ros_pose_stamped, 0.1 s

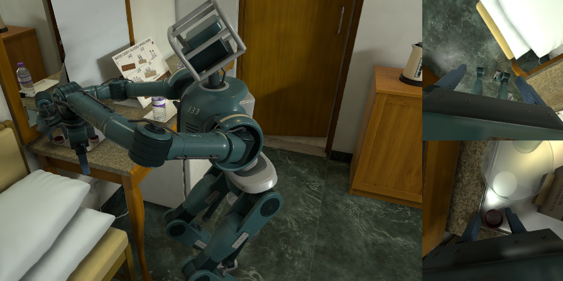R 587 -468 788, -6 -26 -96, -98 21 1, 54. L 474 81 993, 0 0 -100, 0 -100 0, 110. Base. Camera 423 1006 1580, -30 -80 -53, -93 36 0
right_pose: {position: {x: 0.5871, y: -0.4680, z: 0.7881}, orientation: {x: 0.623, y: -0.771, z: 0.082, w: 0.105}}
right_gripper: {position: 0.0544}
left_pose: {position: {x: 0.4740, y: 0.0814, z: 0.9928}, orientation: {x: -1.000, y: 0.000, z: 0.000, w: 0.000}}
left_gripper: {position: 0.1100}
base: {forward: 0.0000, left: 0.0000, turn_left: 0.000}

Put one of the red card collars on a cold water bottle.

right_pose: {position: {x: 0.5873, y: -0.4680, z: 0.7881}, orientation: {x: 0.624, y: -0.771, z: 0.077, w: 0.105}}
right_gripper: {position: 0.0364}
left_pose: {position: {x: 0.4740, y: 0.0813, z: 0.9928}, orientation: {x: -1.000, y: 0.000, z: 0.000, w: 0.000}}
